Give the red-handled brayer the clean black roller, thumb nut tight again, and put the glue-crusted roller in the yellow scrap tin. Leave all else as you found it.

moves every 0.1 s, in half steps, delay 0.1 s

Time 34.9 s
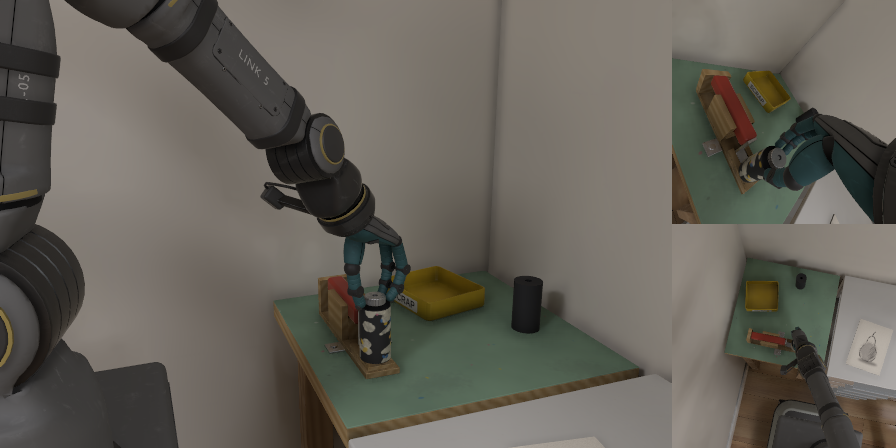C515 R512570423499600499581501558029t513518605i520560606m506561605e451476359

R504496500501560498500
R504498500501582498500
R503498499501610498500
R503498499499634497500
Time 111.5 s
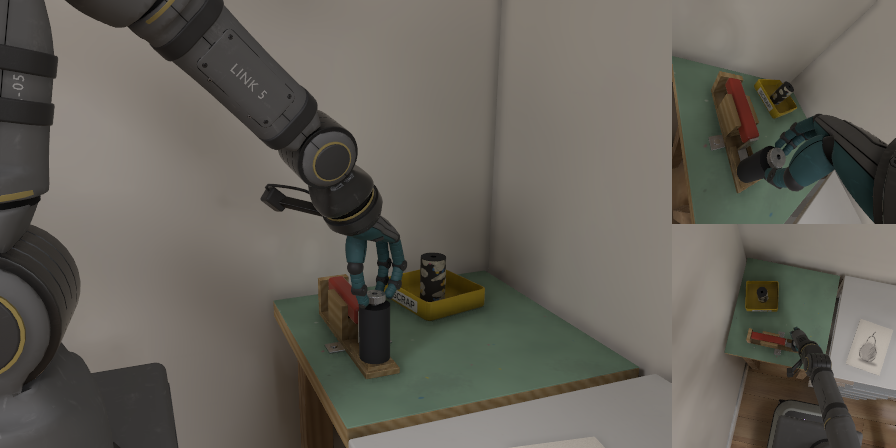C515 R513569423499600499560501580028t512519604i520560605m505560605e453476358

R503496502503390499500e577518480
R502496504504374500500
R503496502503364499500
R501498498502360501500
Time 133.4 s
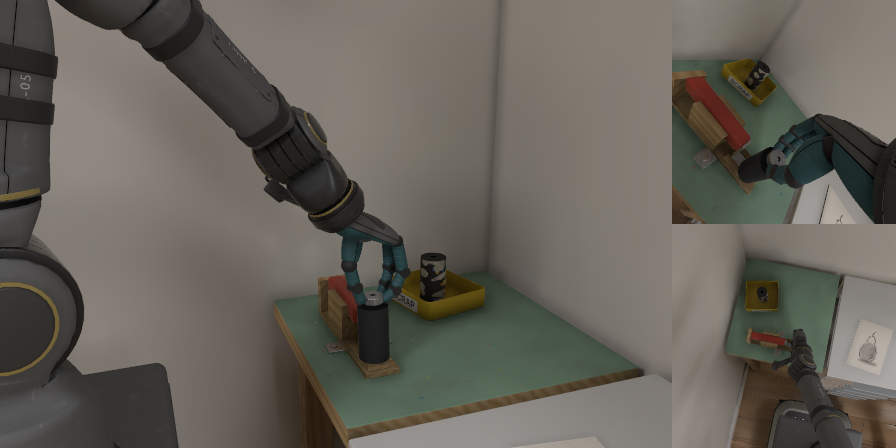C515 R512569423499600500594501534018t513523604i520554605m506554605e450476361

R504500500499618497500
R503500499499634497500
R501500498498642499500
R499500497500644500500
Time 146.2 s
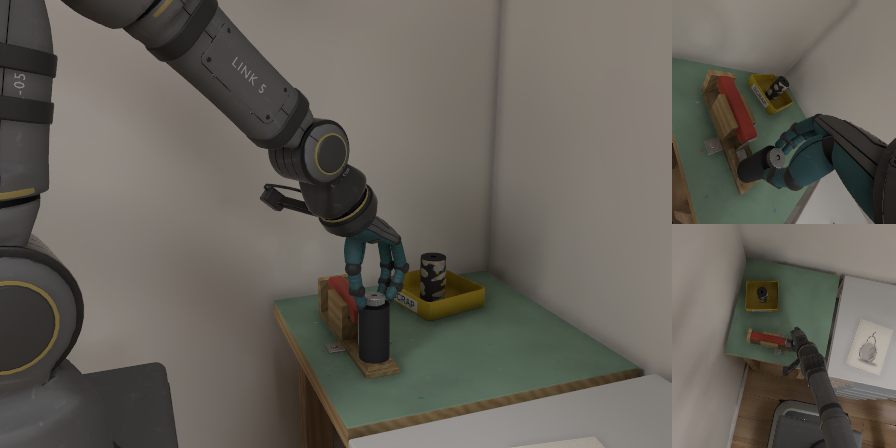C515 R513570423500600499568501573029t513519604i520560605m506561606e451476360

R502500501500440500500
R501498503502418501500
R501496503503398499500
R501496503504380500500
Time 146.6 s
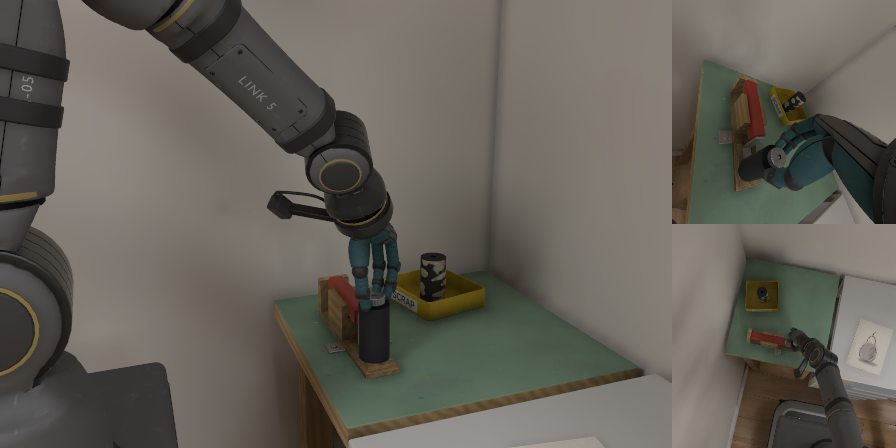C515 R513570423499600499535501594029t513519604i520560605m506561606e456477360

R502496501503368499500
R503498499502360501500
R504500498502356501500
R502502497500356500500
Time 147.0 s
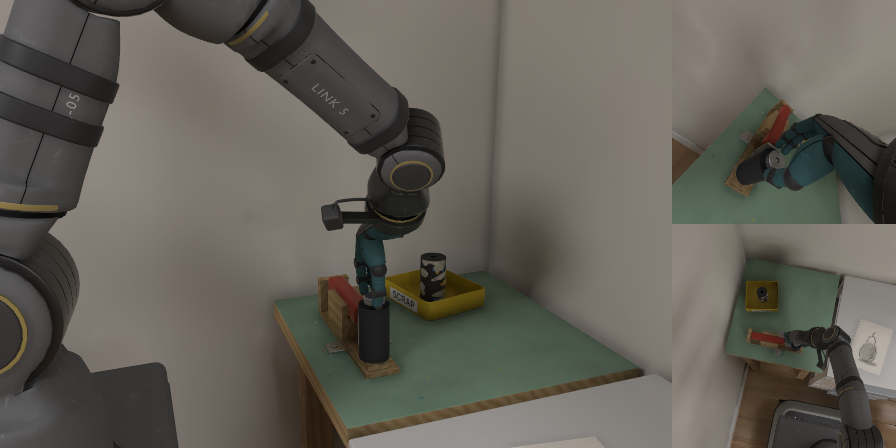C515 R513569424500600500463500593029t513519604i520560605m506561606e470482362

R503502495500360500500
R502500497500370500500
R502500497499388502500
R501500498499424502500
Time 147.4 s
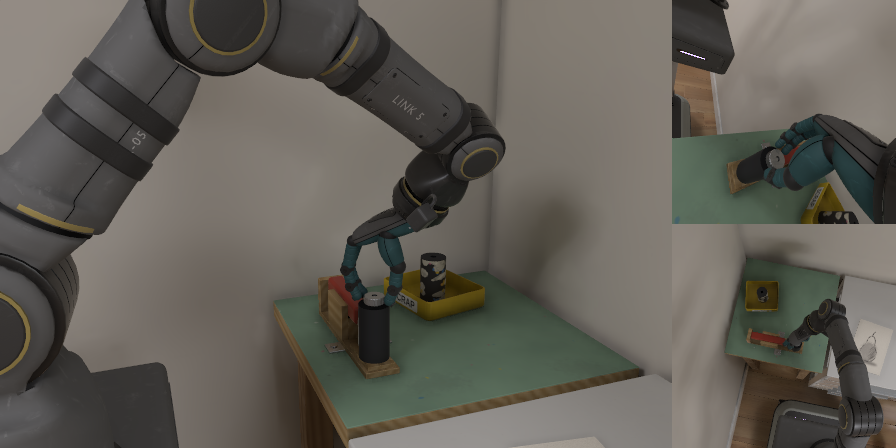C515 R513569424500600501410500544029t513519604i520560605m506561606e483492368

hold
hold
hold
hold
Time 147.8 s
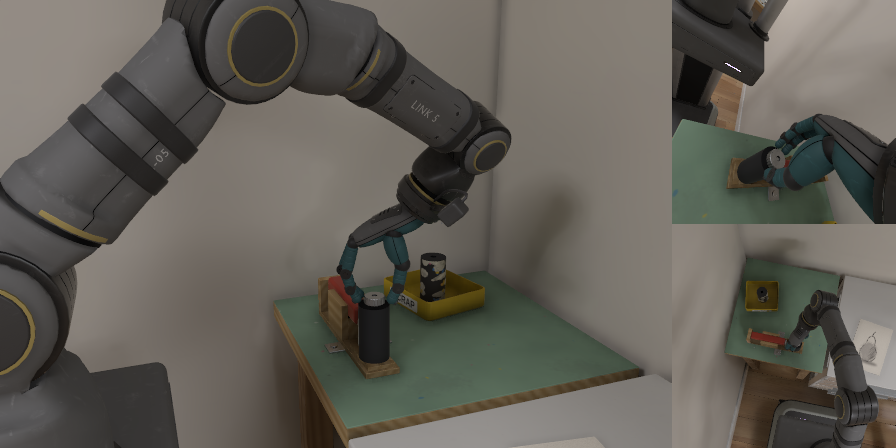C515 R513569424500600500404500527029t513519604i520560605m506561606e485495370

Rt500501500m499498500
Rt500503500i500499500m499498499
R499500497t500508499i500497500m500496499
Rt500505500i500495500m500495500
Rt500504500i500495500
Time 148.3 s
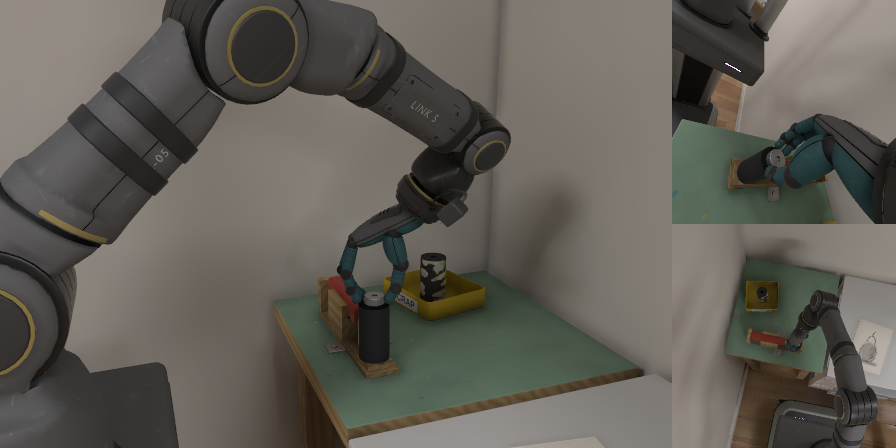C515 R513570423500600500404500527021t513523604i520558605m505557605e485495370

Rt500498500i500495500m500495500
Ri500497500m500501500
Rt500505499m500498499
Rt501512497i499498499m500496498
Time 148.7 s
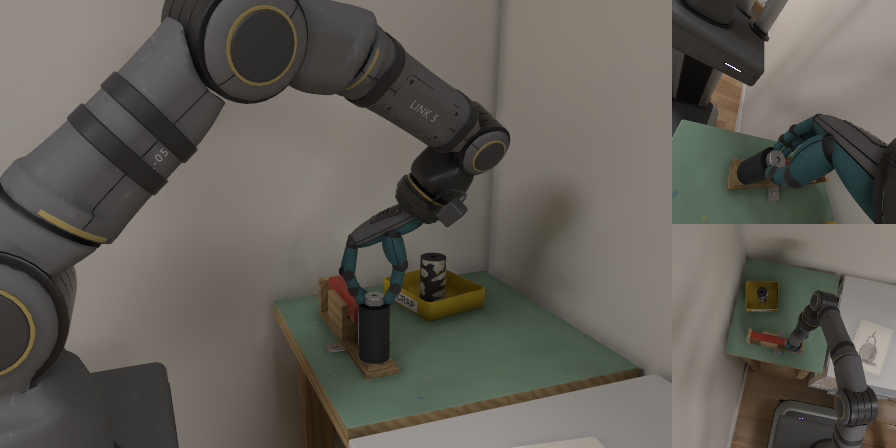C515 R513570423500600500404500528021t513521604i520554606m505555605e485495370

Rt501514497i499497499m500494498
Rt501510498m500495499
R500498500500522500500i500496499m500495498
R500498500500554500500m500494498
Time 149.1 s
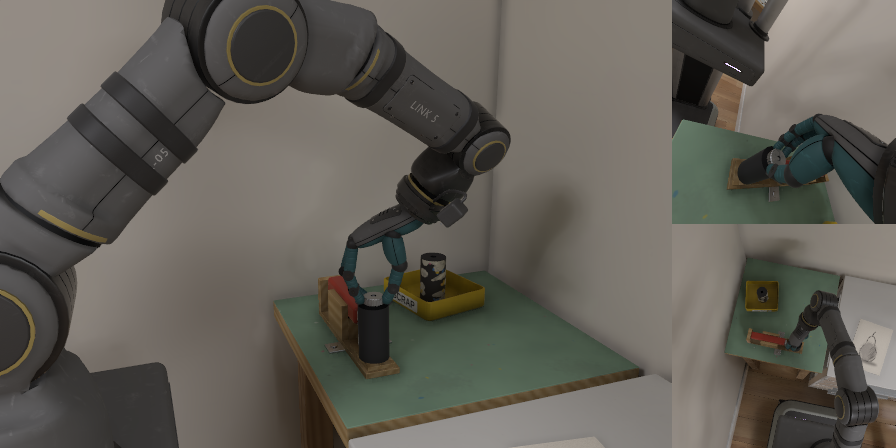C515 R513570423500600500404500528018t513524604i520555605m505555605e485495370

R500498500500594500500i499495499
R498498499500622500500t501510497
R498500499500640500500t501511497
R499500497500648500500t501512496
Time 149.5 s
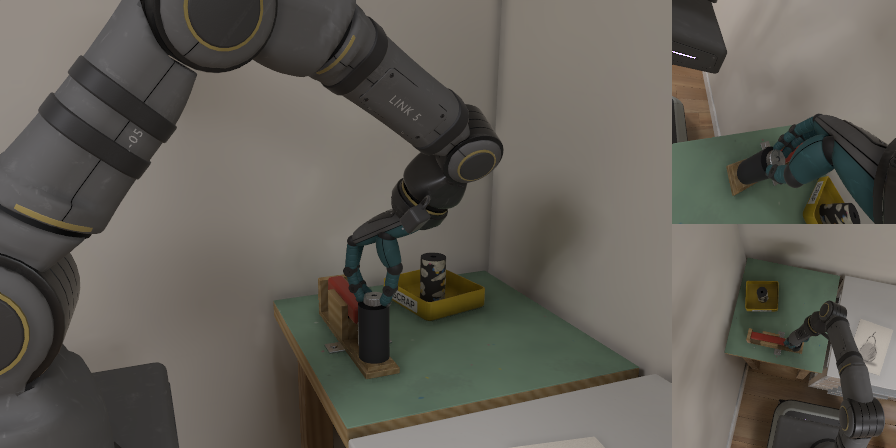C515 R513570424500600500436500577018t513523604i520554605m506554605e477486364

R501500498500652500500t502514496
R501500498500652500500t502515496i499496498m499495498
R501500498500636500500
R501498498500612500500
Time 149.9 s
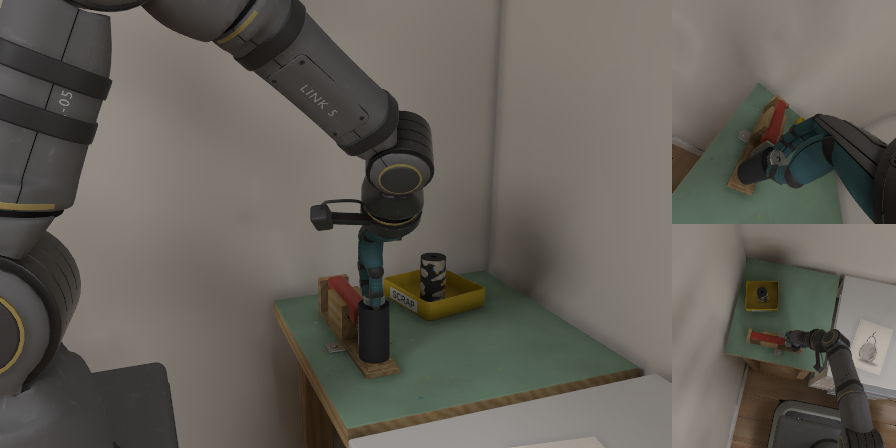C515 R513570424500600500513500599018t512524604i520554605m505554605e460478360

R501500498500592500500
R501500498498580499500
R501500498498570499500
R500498500501560498500t502512497i500493499m500493498
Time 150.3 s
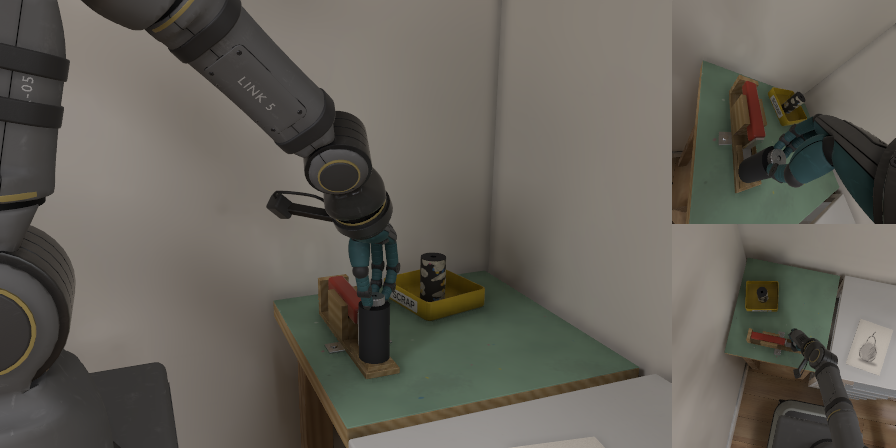C515 R513570423499600499557501582017t513525604i520555605m505555605e452476359

R500498500503552499500
R502500501503550499500
R502500501502548501500
R502500501500548500500
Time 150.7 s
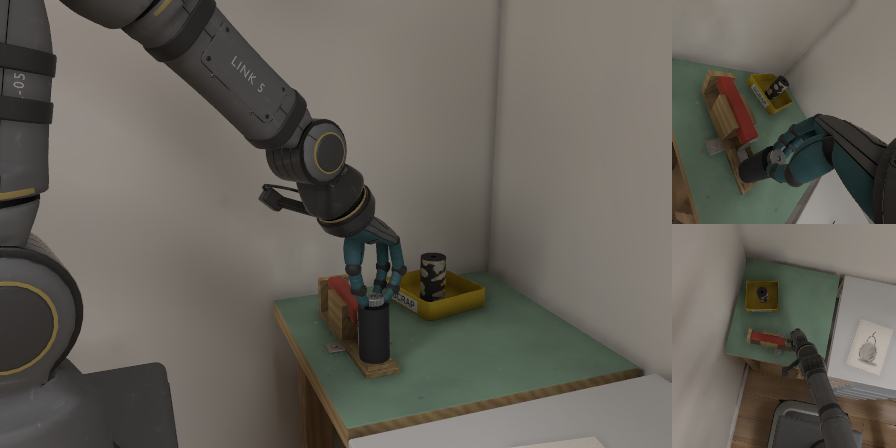C515 R512570423499600500578501563017t513524604i521554605m505555605e450476360

R503500499500552500500
R503500499498570499500
R504500500499584497500
R504500500499568497500
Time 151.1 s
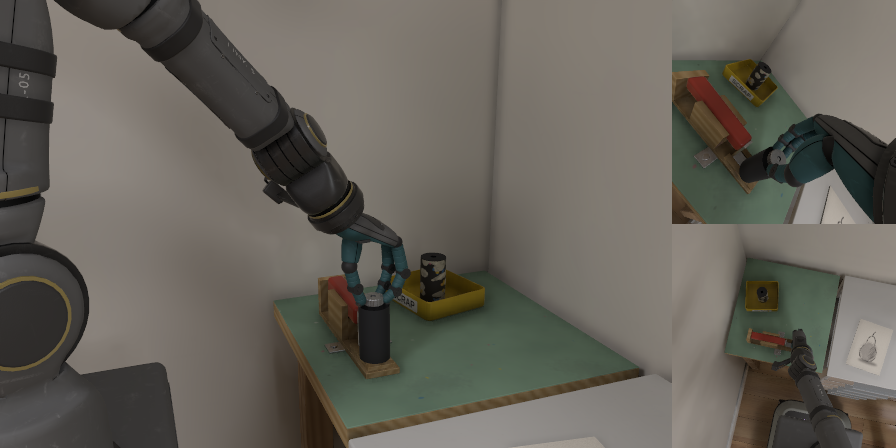C515 R512570423499600500592501540017t512524604i521554605m505555605e449476361

R504500500499542497500
hold
hold
hold
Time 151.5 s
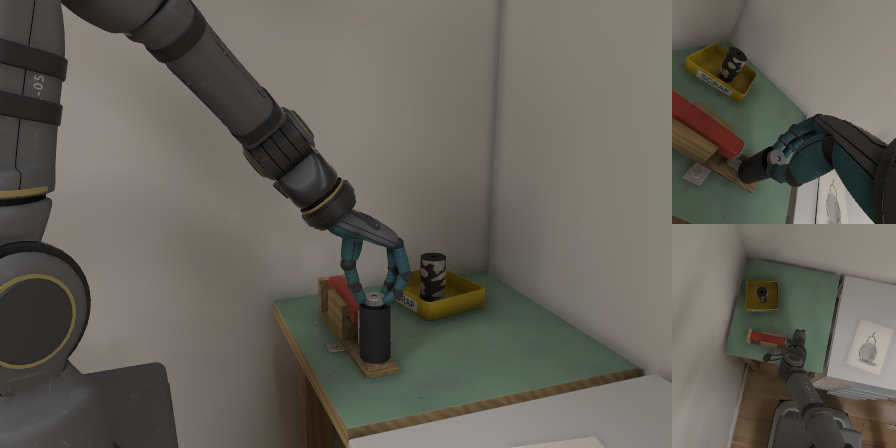C515 R513570424500600500599500516017t513524604i521554605m505555605e451477364

R501500498500504500500
R501500498500516500500t503517494i498492497m500491496
R501500498500532500500t503518494
R501500498500546500500t503520493i498490497m500489496
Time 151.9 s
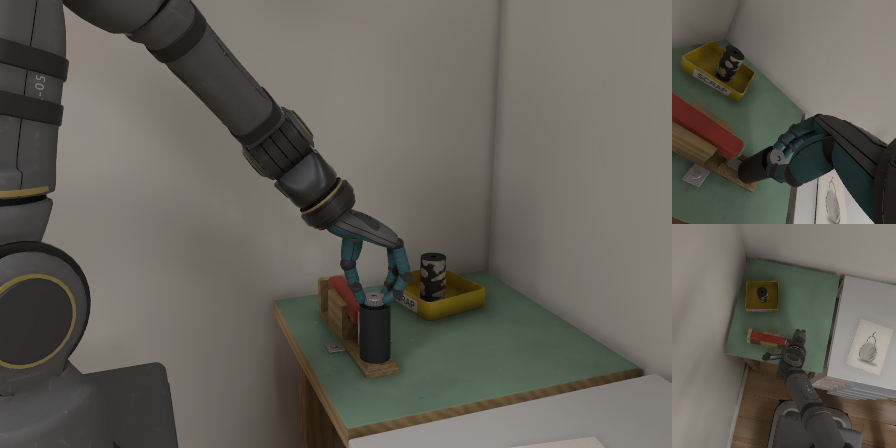C515 R513570424500600500600500509017t513525604i520554605m505554605e451477365

R501498498500552500500
R501498498500554500500
R501500498500554500500
R501500498500554500500
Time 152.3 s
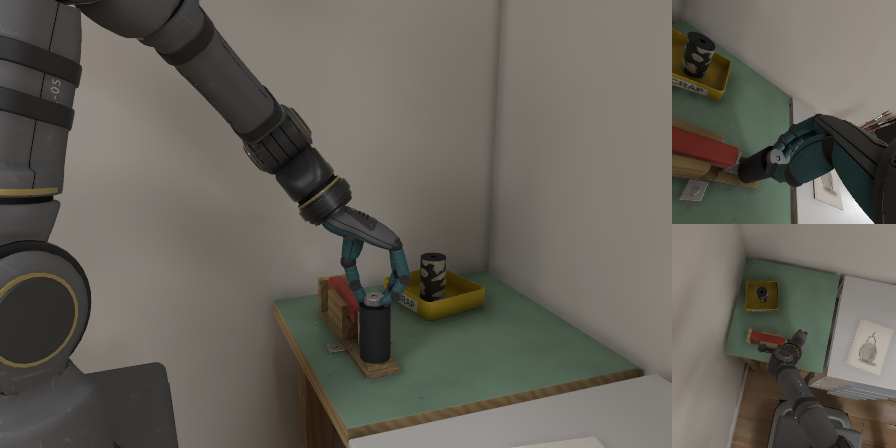C515 R513570424500600500599500484017t514525604i520554605m505554605e453478369

R501500498500554500500
R501498498500554500500
R501500498500552500500
R501500498500538500500
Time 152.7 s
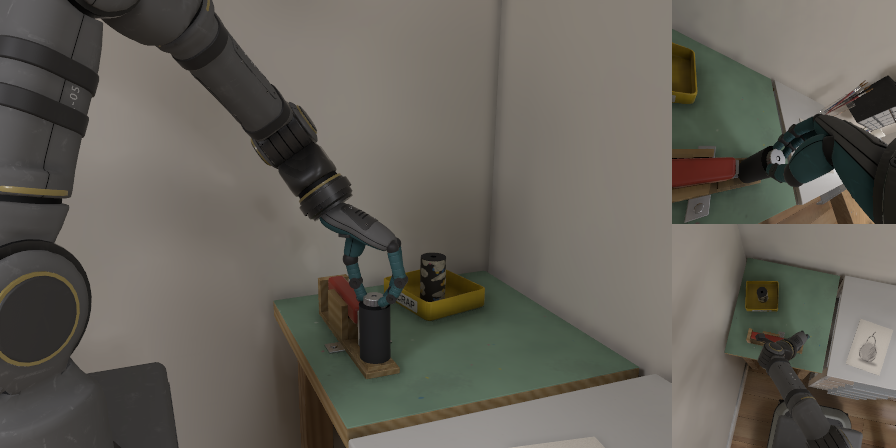C515 R513570424500600500588500453017t512524604i521554605m506554606e456481375

hold
hold
hold
hold
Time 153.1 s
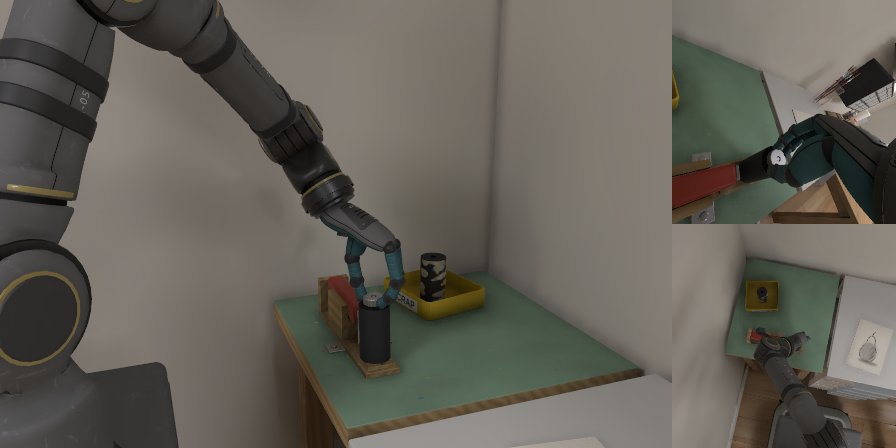C515 R513570424500600500583499445018t511524604i521553605m506555606e457482377

Rt502510497i499496498m500495498
Rt501500500i500500501m500499500
Rt500499500i500501500m500501500
Rt500499500i500502500m500502500
Rt500499500i500503500m500502500
Rt500498500i500503500m500503500
Rt501495500i500506500m500506500
Rt501496500i499504500
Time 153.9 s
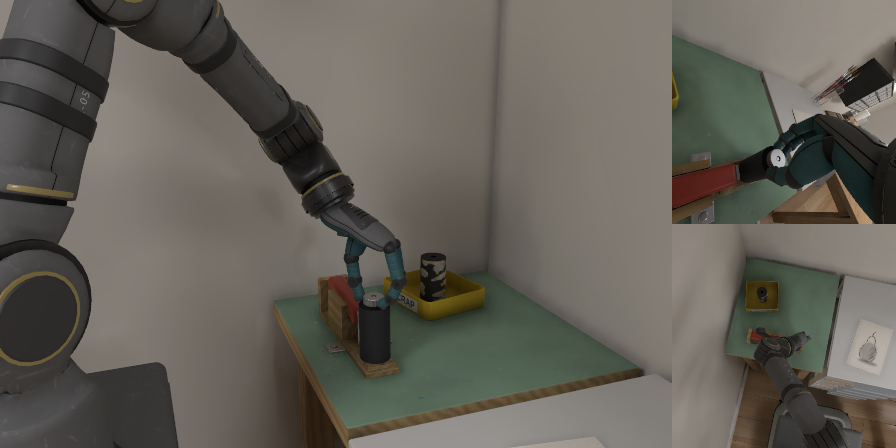C515 R513570424500600500583500445024t511521605i521557606m506558606e457482377

Rm500503500
Rt501500500m500500499
Rt501500500
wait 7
R503498499t500502500i500499500m500499501
R505498499t500504499i500498499m500499500
Rt501509498i500495499m499497499
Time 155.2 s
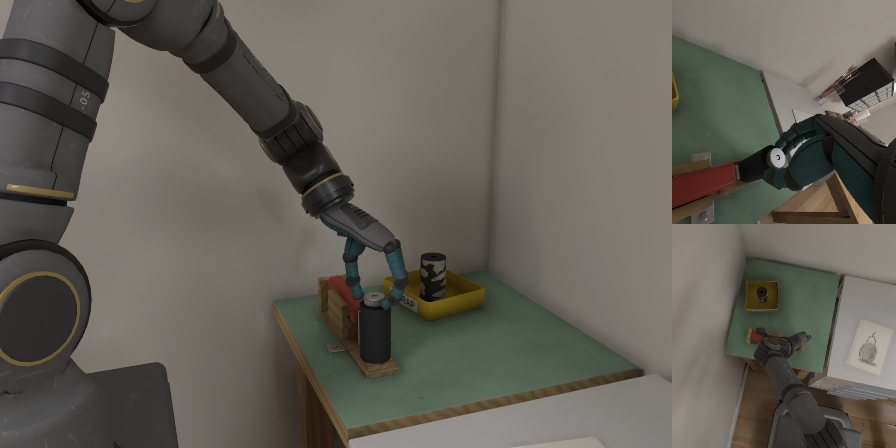C515 R513570424500600500583500445029t513519605i520560606m506561605e457482377

Rt500504500i500495500m500496500
Rt500500501m500496501
Rt500496501i500502501m500496501
Ri500503500m500495500
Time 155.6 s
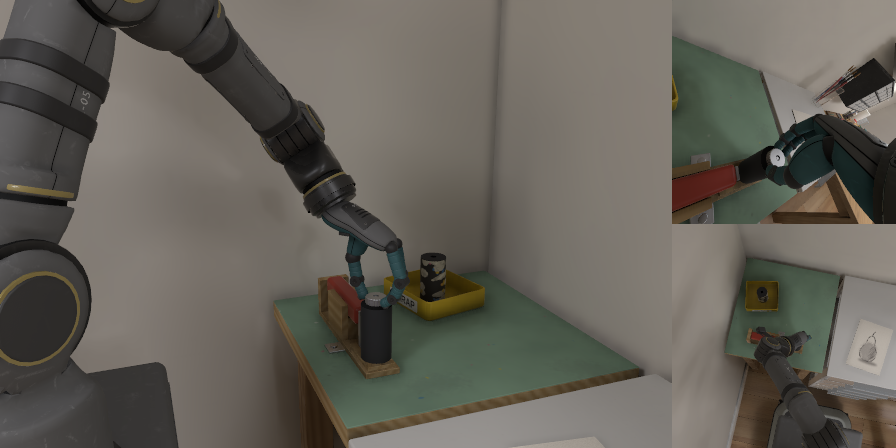C515 R513569424500600500583500445022t513522605i520556606m506557606e457482377

Rm500494500
Rt500504499i500496499m500498499
Rt500511498i499492499m500496498
Rt501514497i499492498m500496497
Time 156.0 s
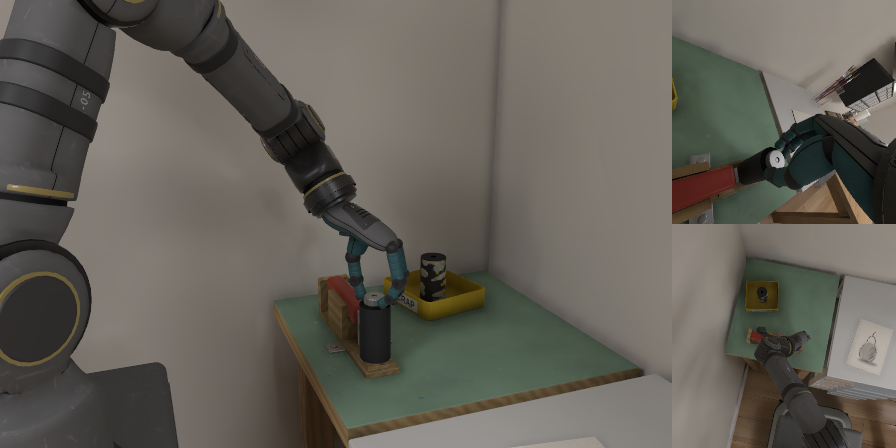C515 R513570423500600500583500445022t513521604i520557605m506554606e457482377

Rt501509498i500496499
Rt501509498i500496499m499495498
Rt501510498m499494498
Ri499495499
Rt501511497
Ri499495499
hold
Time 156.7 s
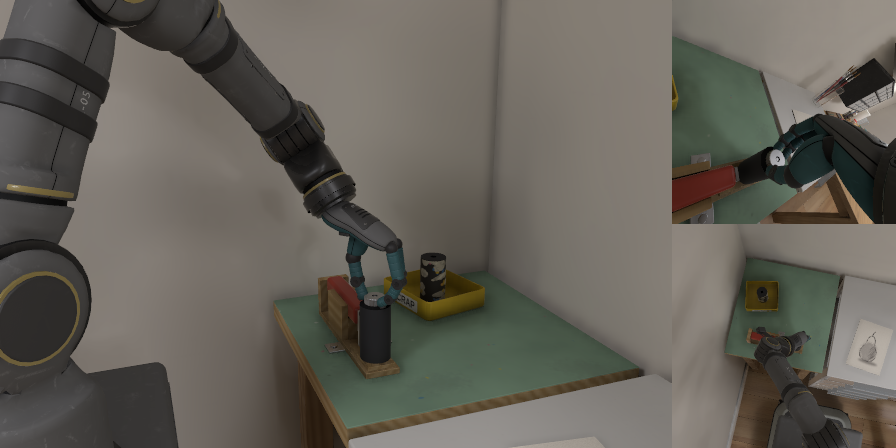C515 R513570424500600500583500445018t513523604i520554605m505554605e457482377

R501498498500510500500t502517495i499492498m500491497
R501498498500526500500t503522492i498489496m500489495
R501500498502544501500t503523492
R503498499500554500500i498488496m499488495
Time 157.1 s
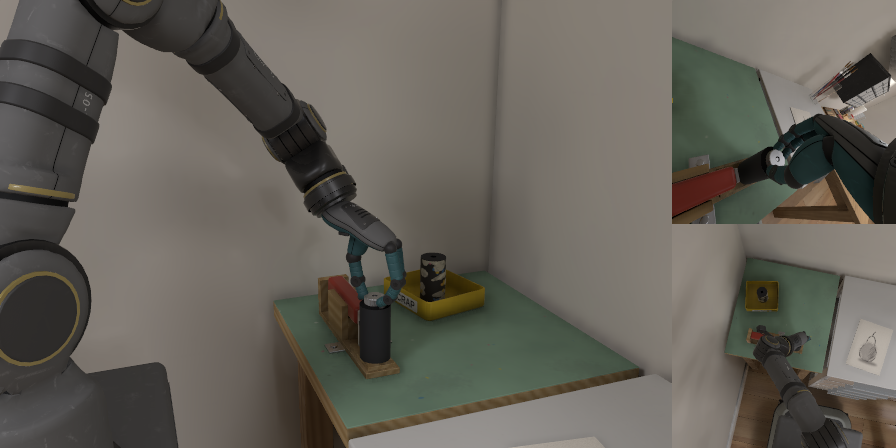C515 R513569424500600500577500436017t511523604i520553605m506553605e458483379

R501500498500558500500t505525491m499487494
R501498498500558500500t507528489i498487496m499486494
R501500498500558500500t508531487i498486495m500485493
R501500498500558500500t508530487i498487495
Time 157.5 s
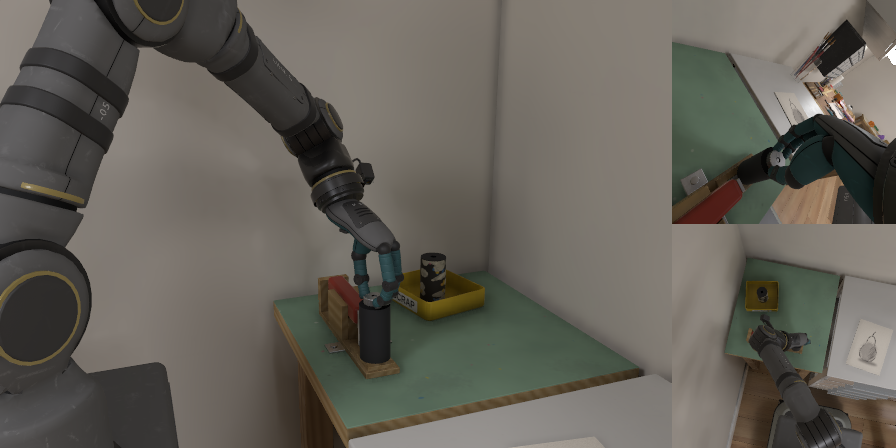C515 R513570424500600500553500415016t510524604i520552605m505553605e461487384

R501500498500558500500t508531486i498487495m499484492
R501500498502558501500t510532485m498483491
R501498498501558503500i497486494
R501498498501558503500t512531486m498482491
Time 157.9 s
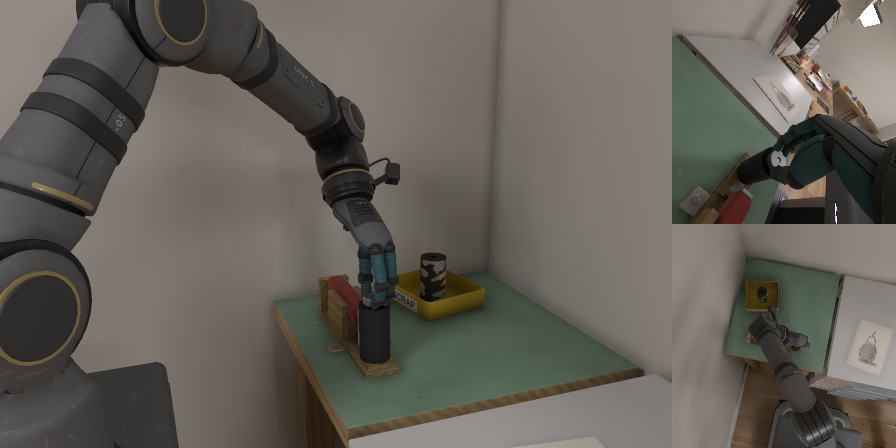C515 R513570424500600500524500403015t507525604i520551605m508554605e464491388

R503498499500548500500
R503500499500532500500t514531486m495481491
Rt515532485
hold
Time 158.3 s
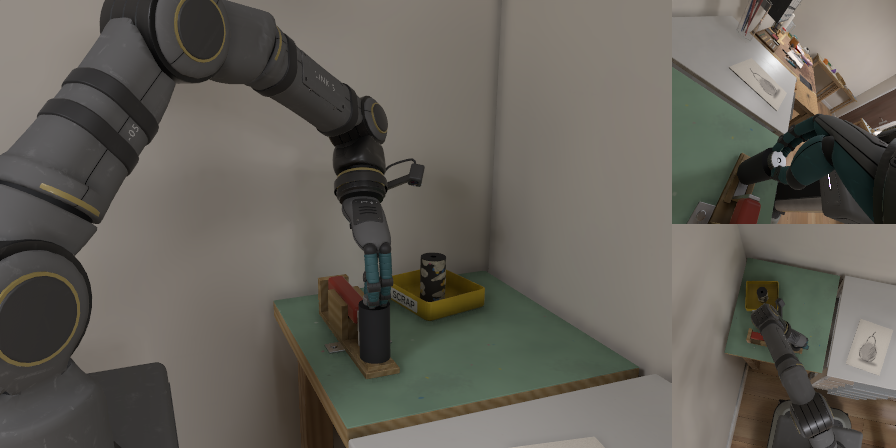C515 R513570424500600500504500400015t506525604i520551604m503554605e467494390

R501498498t515531485i497485494m504487493
hold
hold
Ri497481492m501488494
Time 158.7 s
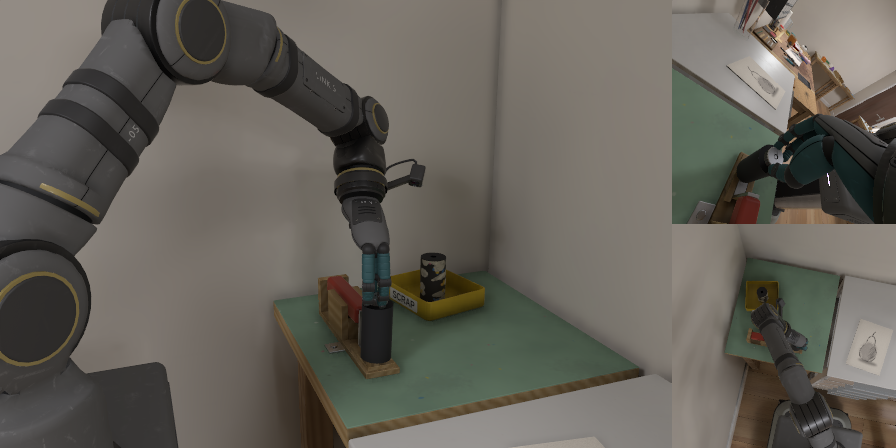C515 R512570424500600500503500400014t512525604i520555605m505550604e467494391

R504498498t505516495i498490497m499494498
R502496497t499500500i499500500m499500500
R499492497i499500500
R495486497
R492480498
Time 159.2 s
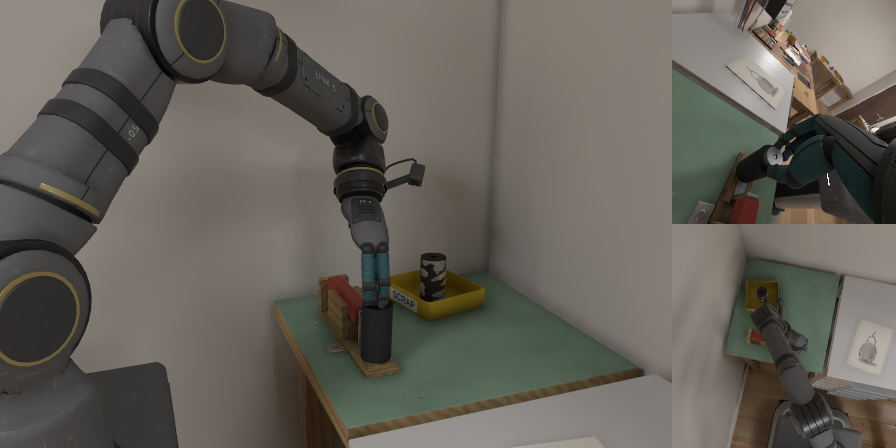C515 R513569424500600500502500400018t511523604i521556606m504551605e467493390

R495474497t502503500i499497500m501501501
R501472498t501501500i500499500m501501500
R509472496t500499500i500501500m500503500
R514478496t500493500i500507500m500508500
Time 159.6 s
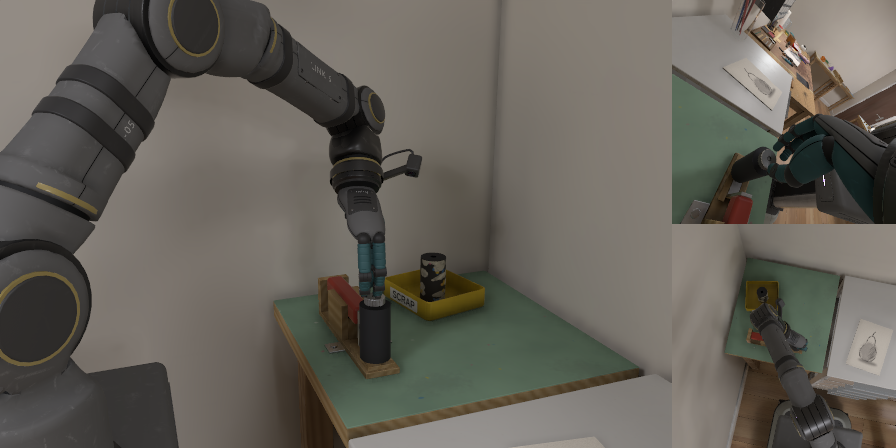C515 R512565424500600500503500400015t512525604i520554606m505551605e466492389

R511484497m500509501
hold
hold
hold
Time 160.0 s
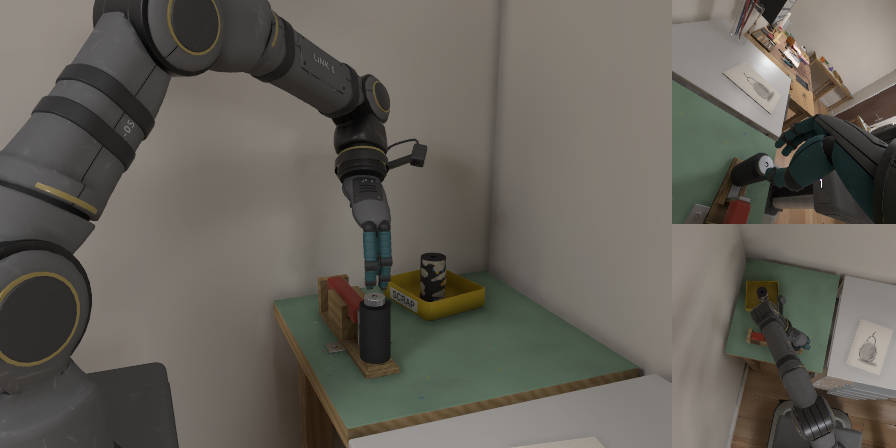C515 R513563423500600500502500400029t512519604i520561606m505560605e466492389

hold
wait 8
R501512498
R501526498
R499536497
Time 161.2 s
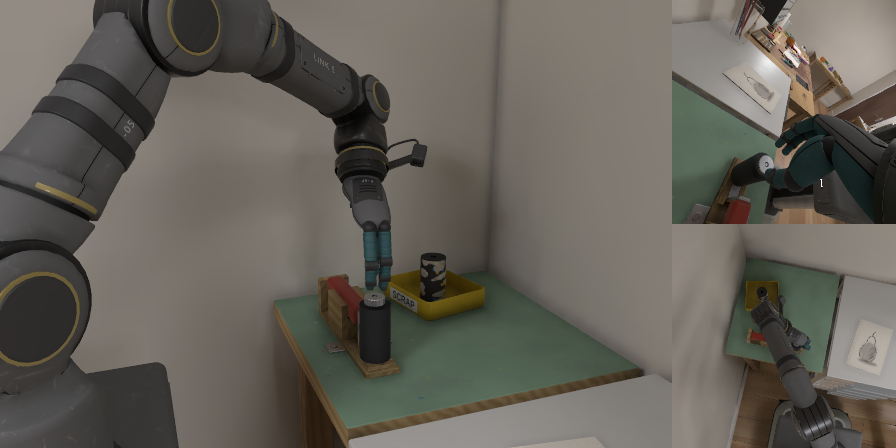C515 R513564423500600500502500400029t512519604i520561606m505560606e466493389

R499536497
R499524497
R501514498
hold
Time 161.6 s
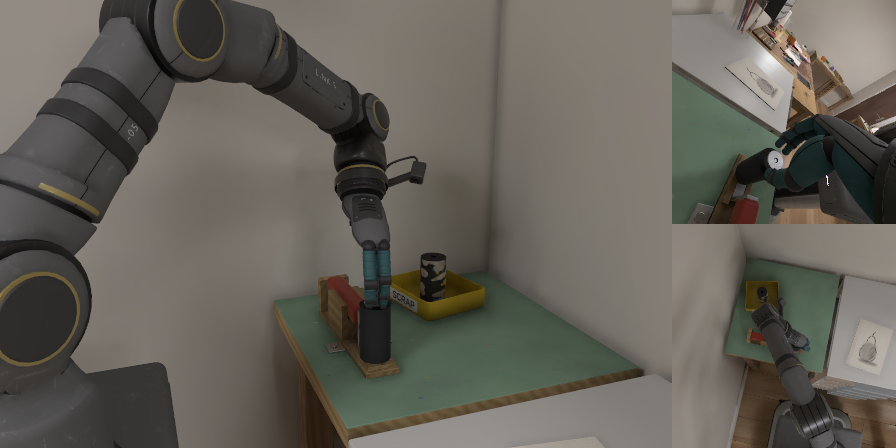C515 R513569423500600500502500400029t512519604i520561606m505560606e467494390

R501502498
hold
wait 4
R501498498500480500500
R501498498500460500500
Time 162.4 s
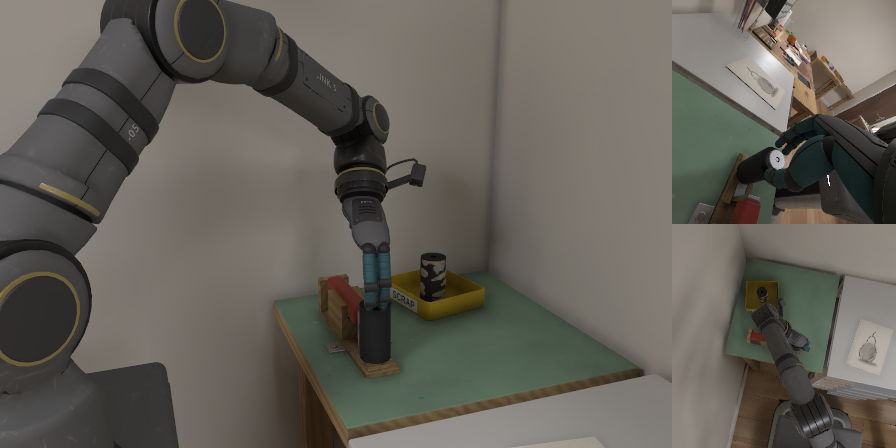C515 R513569423500600500503500400029t512519604i520561606m505560606e467494390

R501500498503444499500
R501498498501442498500
R501500498500456500500
hold
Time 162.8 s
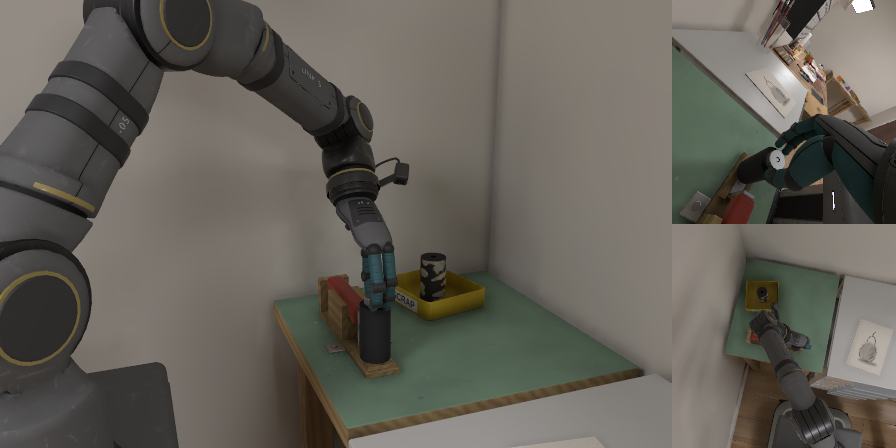C515 R513569423500600500530500405029t512519604i520561606m505560606e463490387

R500500500500490500500
R501498498
hold
R501498498
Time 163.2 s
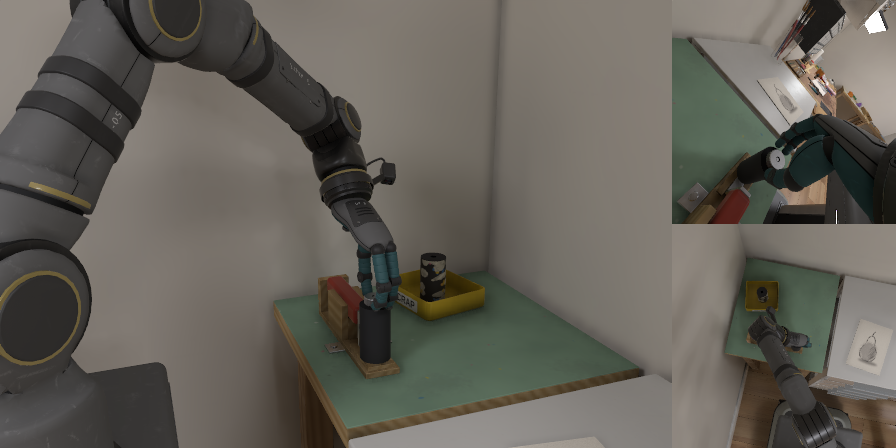C515 R513569423500600500537500407029t512519604i520561606m505560606e462489387

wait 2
Rt501501501i500498500m500499500
R502500497
Rt500505500i500494500m500495500
Rt500506500i500494500m500495500
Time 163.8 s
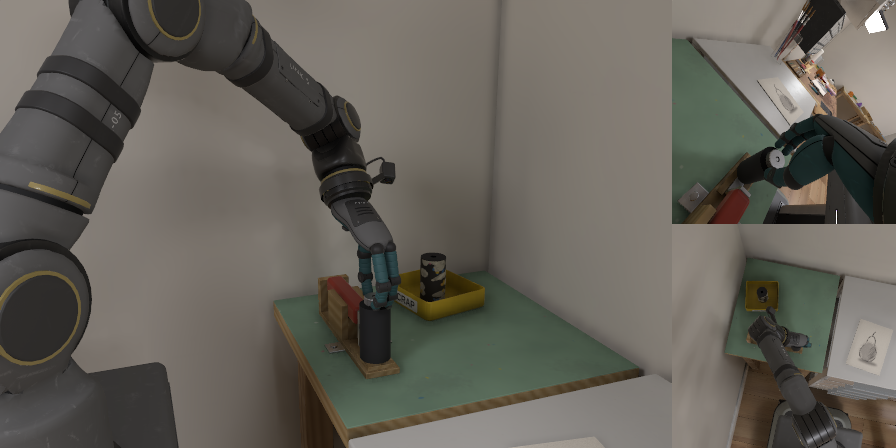C515 R513570423500600500537500407026t513520605i520558606m505559606e462489387

Rt500506500i500494500m500494500
Rt500500499i500493500m500494500
Rt500502499i500498499m500499499
R501500498t501509498i499496499m500497499
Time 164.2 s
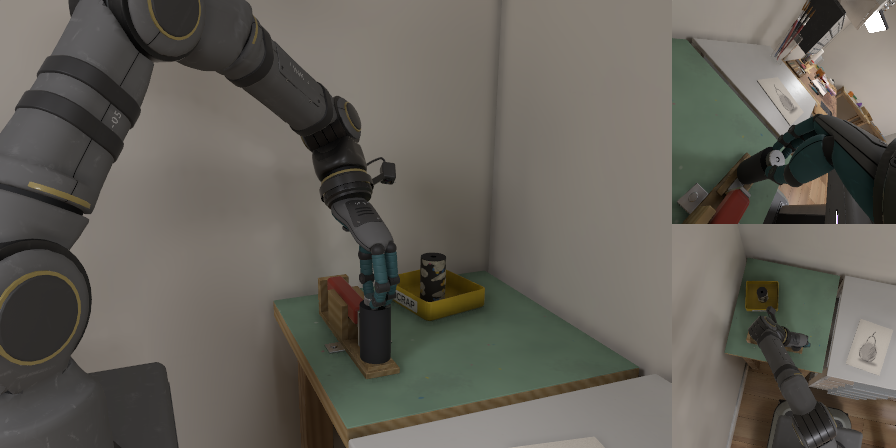C515 R513569423500600500537500407020t513521605i521553606m505554606e462489387

Rt501516496i498495498m500496498
Rt502520494i498492497m500493497
Rt501518495
Ri499491497m500492497
hold
Rm500493497
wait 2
R501498498500516500500t503525490i498487496m500489495
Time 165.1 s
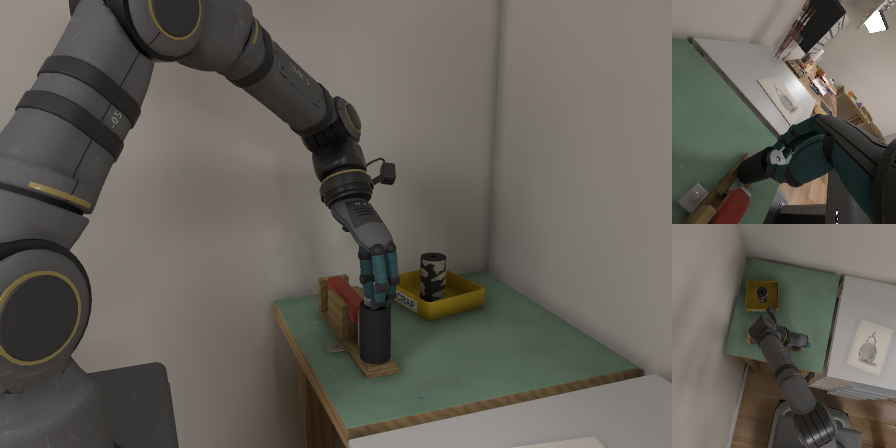C515 R513570423500600500537500407017t513524605i521553605m505554605e462489387

R501498498500530500500t504532485i497483494m499485493
R501498498500544500500t504533485
R501500498500548500500i496483493m499484492
R502498497502550501500
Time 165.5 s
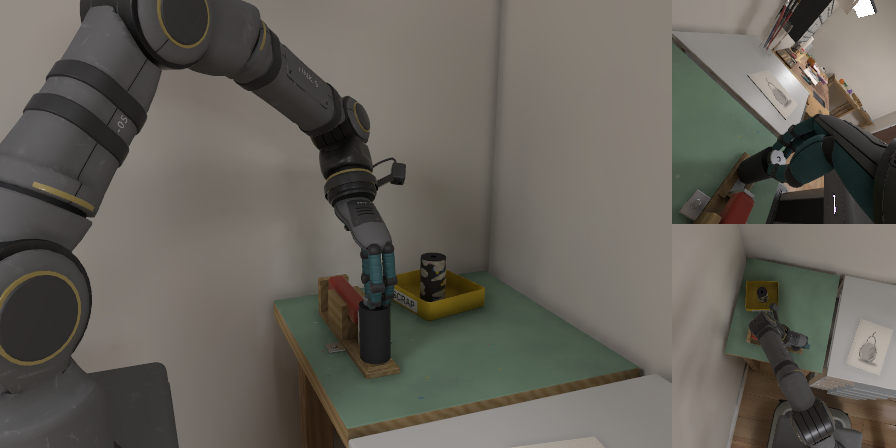C515 R513570423501600500519500402015t510525604i521552605m504554605e465492389

R501498498502550501500
R501500498501550503500t510533485
R499498497499548502500
R498498499500534500500
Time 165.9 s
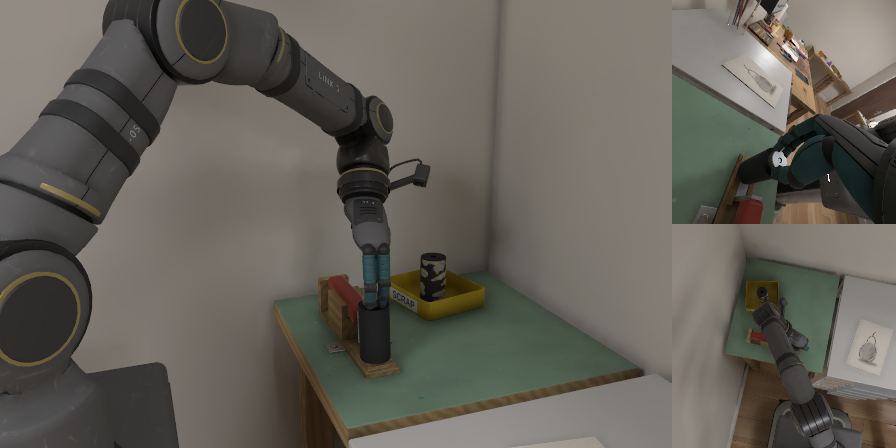C515 R513570423500600500492500400015t505525604i520551605m506555605e468495391

R498498499500520500500t515533484i498485494m499482491
hold
hold
Rt517532485m497481491
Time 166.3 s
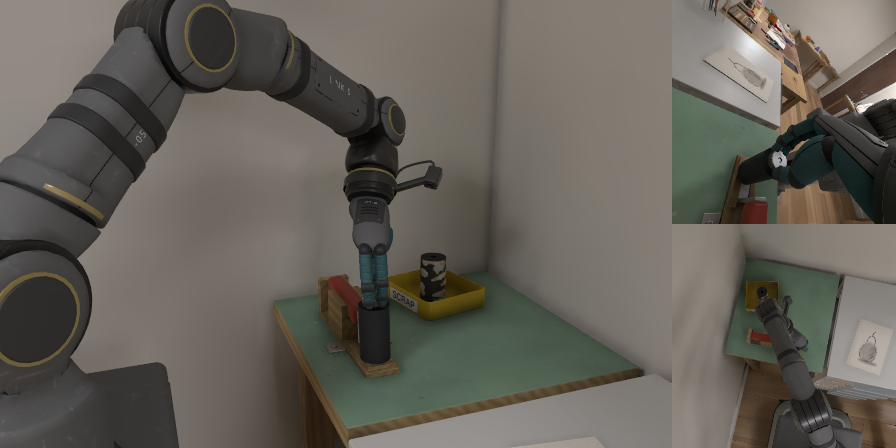C515 R513570423500600500483500401014t505526604i522550605m507555605e469496392

Rt518532484
Rt510517495i497493498m498490496
Rt499500500i499500500m501500500
Rt499499500i500501500m501501500
Rt500499500i500501500m501501500
Rt501499500i500502500m500501500
Rt501498500i500502500m500502500
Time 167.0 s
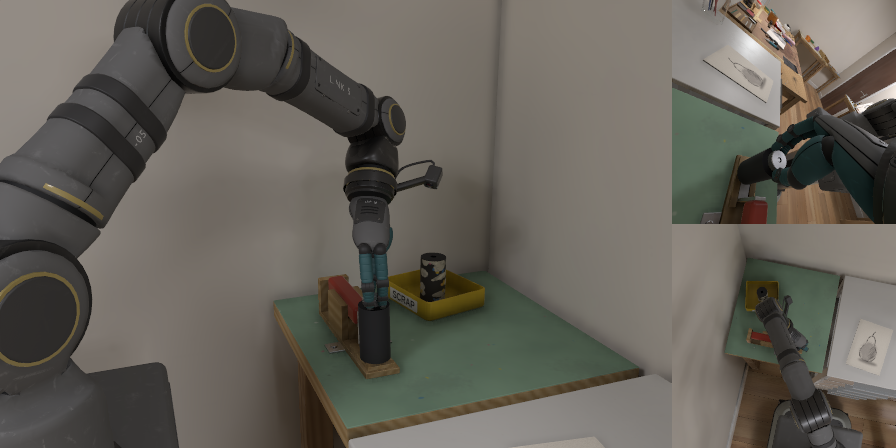C515 R513569423500600500483500401019t504524604i522552605m508558606e469496392

Rt504492500i500508499m499507499
Rt506494500i498509499m498506499
Rt506496501i498507500m498502500
Rt505499500i498502500m498498500
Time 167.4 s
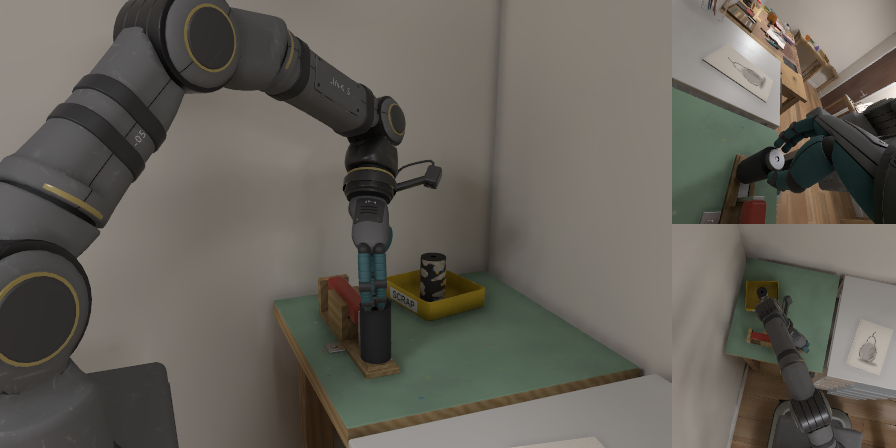C515 R513569423500600500483500401032t509517604i521561605m507563605e469496392

hold
Rt502501500i500499500
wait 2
R501484498t500498500i500502500m500502500
R501466498t500496500i500504500m500503500
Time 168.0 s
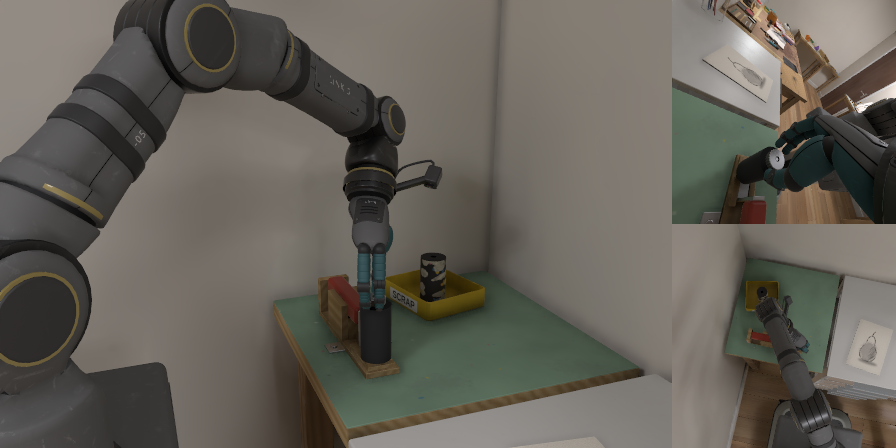C515 R513569423500600500483500401030t512518604i520561605m506561605e469496392

R501446498t500491500i500509500m500509500
R499436495t500497500i500503500m500503500
R489424487t500494500i500506500m500506500
R479414476t500491500i499509500m500508500
